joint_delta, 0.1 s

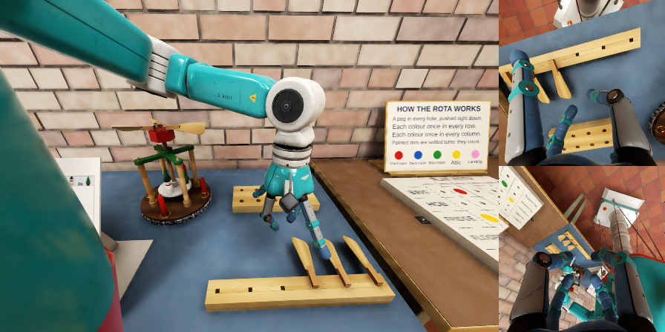R joints 81 107 -51 129 -46 79 77, 299 -298 1256, 11 40 -91, -87 48 11, 40, tips 0 -26 123, 27 0 123, 0 27 123, -27 0 123. L joints 57 52 -73 118 -109 81 -114, 350 189 919, -4 -4 -100, -98 19 4, 23, tips 0 18 123, 90 0 114, 0 -19 123, -93 0 112. Torso joints 543. Base. Head 46 28. Camera 139 66 1165, 61 64 -47, 72 -70 0

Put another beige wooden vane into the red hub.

R500500500500500500499501t500500500i501500500m500500500r500500500 L508424458445464475375501t500501500i504500497m500500501r497500497 B500500500
